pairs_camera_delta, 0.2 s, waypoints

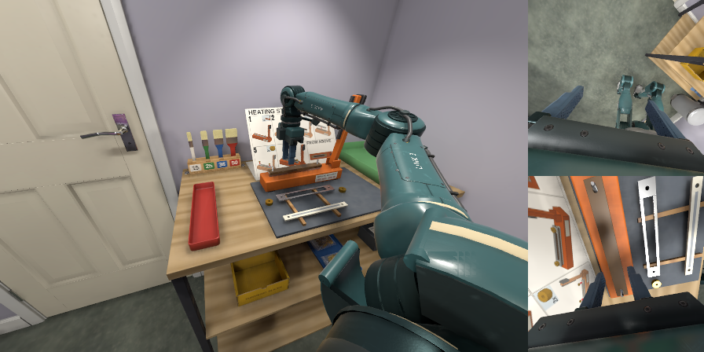R 89 -64 648, 0 87 49, 31 46 -83, 40. L -394 177 19, 0 87 49, 74 -33 58, 110. Base. Head -42 29. Camera 383, 0 -87 -49

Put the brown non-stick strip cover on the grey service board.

R: position x=+1 y=+4 z=+2 rotation rx=+0.3 ry=+0.1 rz=+0.0 | L: position x=+0 y=+0 z=+0 | base forward=+0 left=+0 turn_left=+0.0
